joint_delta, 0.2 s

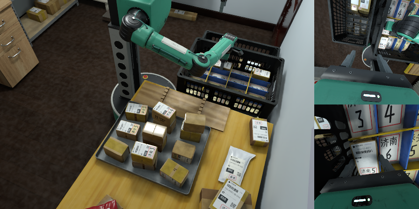R joints 71 2 -94 77 -107 78 -103, 553 126 731, 0 7 -100, 0 -100 -7, 77. L joints 96 61 -76 124 104 -104 65, 450 274 1047, 0 0 -100, -1 -100 0, 68. Torso joints 571. Base. Camera 628 -1222 1916, -24 57 -79, 92 38 0

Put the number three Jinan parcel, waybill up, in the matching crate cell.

R515504508515511514506510 B500500500
